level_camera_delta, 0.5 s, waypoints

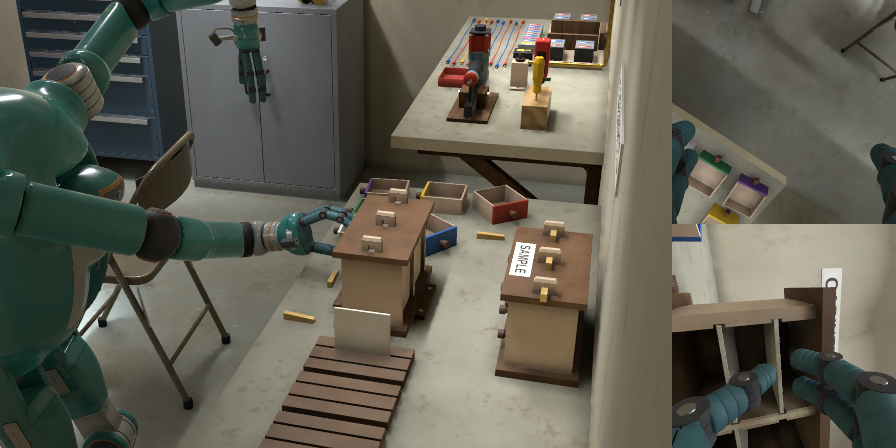R 10 778 1565, 93 -22 -29, -21 -97 7, 12, tips 0 -15 146, 12 14 147, -12 14 146. L -207 601 1940, 0 100 0, -31 0 95, 126, tips 0 75 145, 12 -74 147, -12 -74 147. Base. Camera 885, -1 44 90, 100 2 0

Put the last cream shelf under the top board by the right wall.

R462458448478473542502t500499500i500500500m500502500 L500500500 B500500500
